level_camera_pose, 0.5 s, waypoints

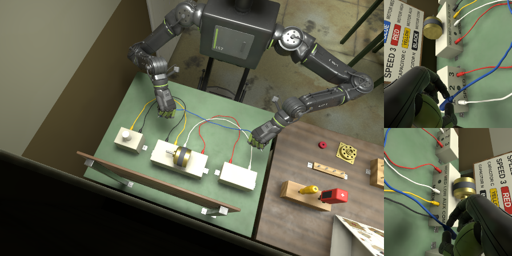R -107 914 423, -34 89 -29, 65 0 -76, 2, tips 18 34 107, 19 56 108, 7 45 63, -10 42 57, -22 41 51. L 307 915 281, 10 90 -43, 98 0 21, 2, tips 18 -34 107, 19 -57 108, 7 -45 63, -10 -43 57, -22 -42 51. Base. Camera 1057, 2 93 37, 100 -2 0
R473729356466589471565500424002t500500500i500500500m500500500r500500500l500500500 L577729320510590457598500521002t500500500i500500500m500500500r500500500l500500500 B500500500

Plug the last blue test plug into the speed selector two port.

R498742344475587458586500449000t500504498i501495497r500500501 L570742319494588452599500488000t500496498i501504498m500500501r500501501l500500501
